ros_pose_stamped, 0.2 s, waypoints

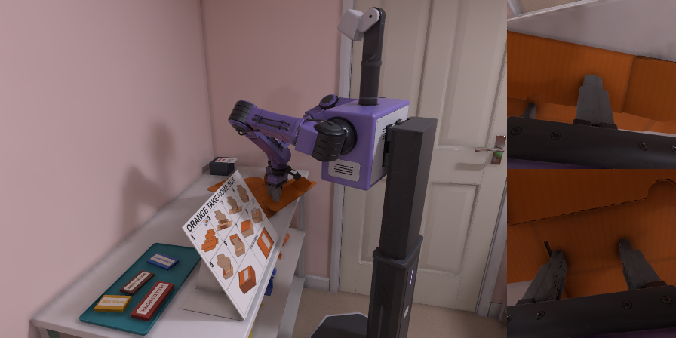R 511 -82 15, 1 0 -100, -6 100 0, 68. L 411 41 41, 11 1 -99, -6 100 0, 0. Base. Camera -401 1103 671, 62 -70 -34, -76 -65 -4
right_pose: {position: {x: 0.5107, y: -0.0823, z: 0.0149}, orientation: {x: -0.028, y: 1.000, z: 0.000, w: 0.007}}
right_gripper: {position: 0.0677}
left_pose: {position: {x: 0.4113, y: 0.0412, z: 0.0412}, orientation: {x: -0.029, y: 0.998, z: 0.002, w: 0.058}}
left_gripper: {position: 0.0000}
base: {forward: 0.0000, left: 0.0000, turn_left: 0.000}

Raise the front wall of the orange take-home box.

right_pose: {position: {x: 0.5104, y: -0.0823, z: 0.0029}, orientation: {x: -0.033, y: 0.999, z: 0.001, w: -0.002}}
right_gripper: {position: 0.0675}
left_pose: {position: {x: 0.4228, y: 0.0422, z: 0.0214}, orientation: {x: -0.029, y: 0.999, z: 0.002, w: 0.044}}
left_gripper: {position: 0.0001}
base: {forward: 0.0001, left: 0.0000, turn_left: -0.001}
